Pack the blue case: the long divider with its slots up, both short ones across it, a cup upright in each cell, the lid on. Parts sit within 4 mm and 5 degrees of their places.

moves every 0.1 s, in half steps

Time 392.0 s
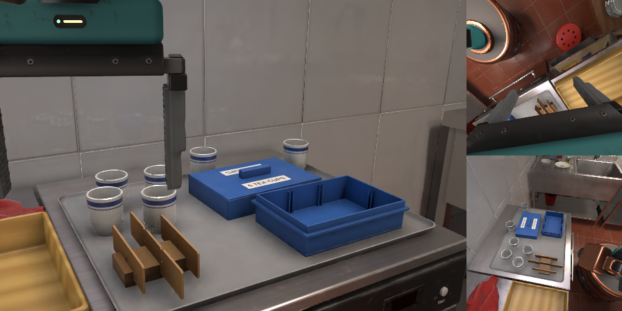C518 R474533328500600500402500482110

R502498499
R505504511503498501500
R506516530507496501500
R507532560514492503500
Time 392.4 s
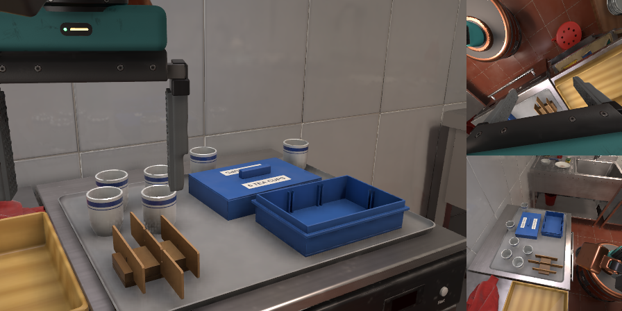C518 R474535331500600502402500481110

R507548586522490506460
R510558606529486507460
R512564618534484510460
R512564623537482511460
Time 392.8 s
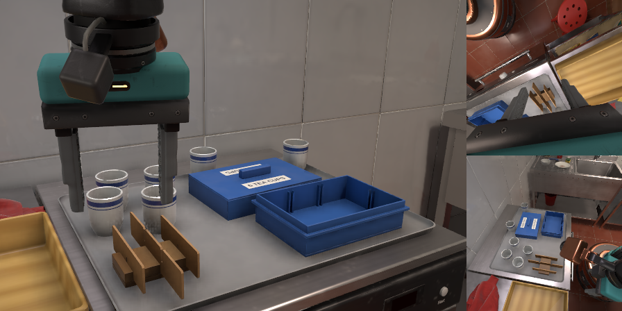C518 R475546350495598518404500473056

R510566624538480513460
R508566624538480514476
R508566624538480514500
R509564622537482515500
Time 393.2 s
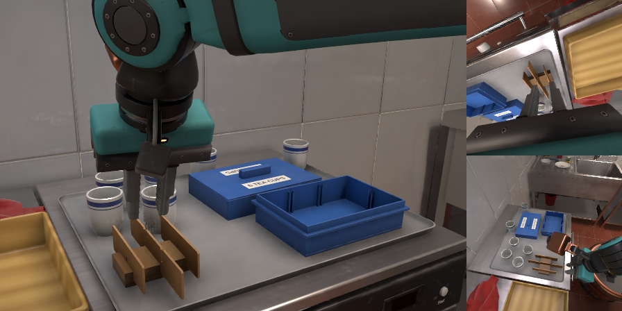C518 R477558371484591537408500461022

R508562618535482516500
R507556605530484516500
R504552589525486513500
R502544566519490509500
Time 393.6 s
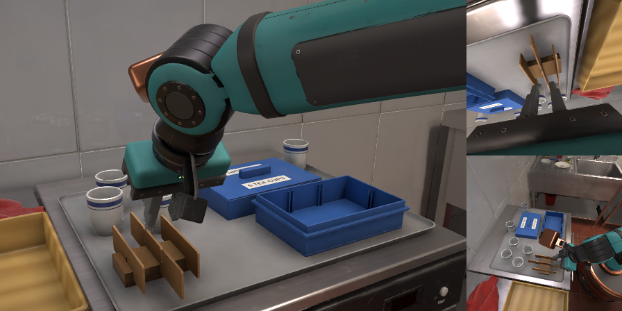C518 R477568389473582550412500453022

R499536546514494507500
R497524525509496505500
R498510512
hold
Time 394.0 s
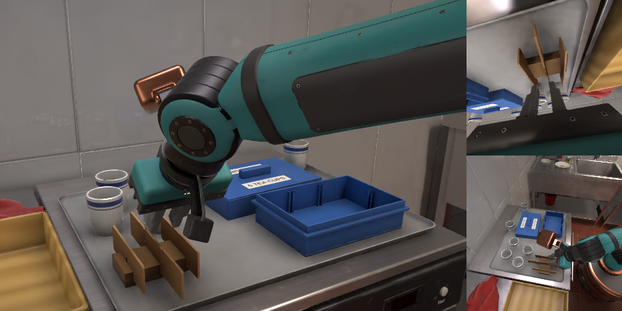C518 R477572394470579553413500451022

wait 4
R506496498
R505494496
hold
hold
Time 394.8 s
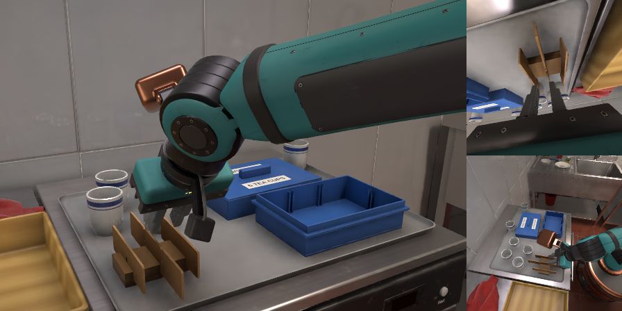C518 R477572394470579553413500451022

hold
R493510503
R483522507
R477538512
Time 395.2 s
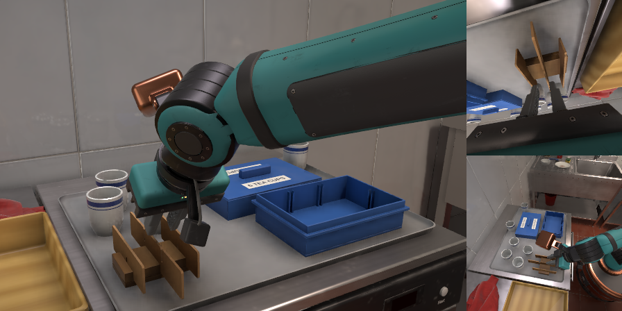C518 R475575395470579553413500451022

R479542513
R486536512
R494528511
R499514507
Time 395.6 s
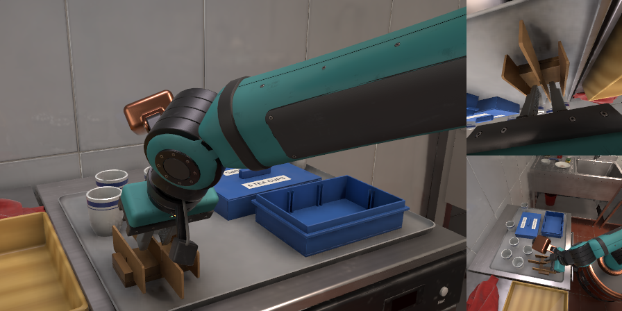C518 R472581397470579553413500451022

hold
hold
R501496497500500500478
hold
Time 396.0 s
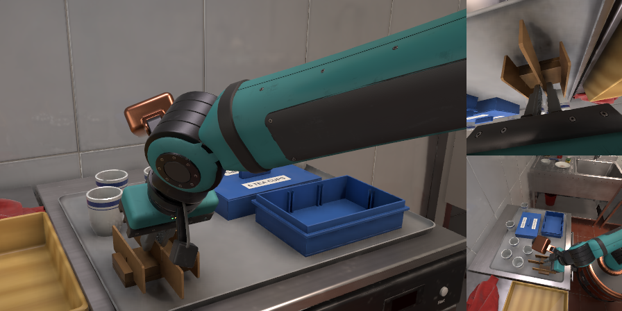C518 R472582397470579553413500451003

hold
hold
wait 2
R502476499
R502450499500502500500
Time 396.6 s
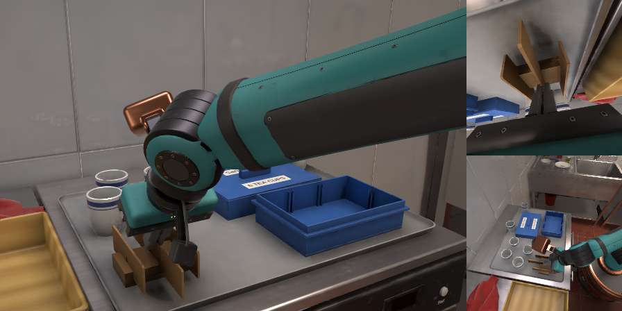C518 R472580397470579553413500451002

R505416502500512500500
R510396502500522500500
R518386506500534500500
R526388511500540500500
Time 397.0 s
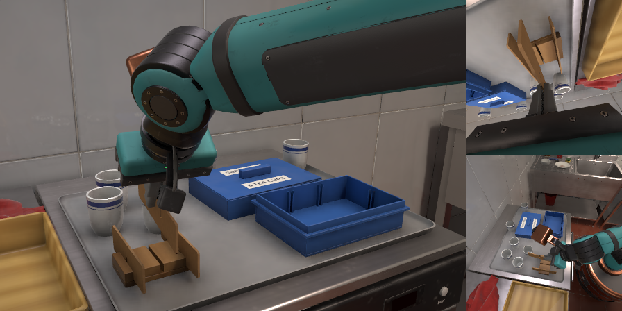C518 R474563398477579556407500463002

R540398518502544499500
R549410525502546499500
R563428532502546499500
R574446537500546500500
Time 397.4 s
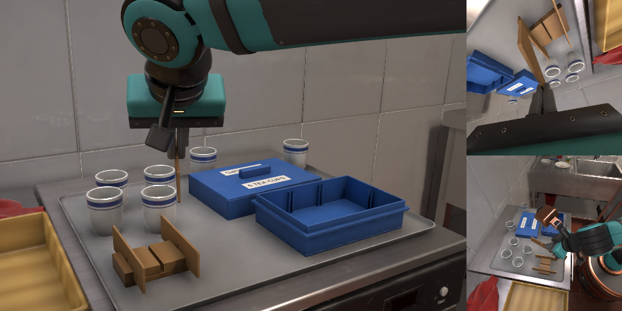C518 R481549402491579561401500486002

R582466542500546500500
R587482542501546497500
R587498544501546497500
R587510542501544497500
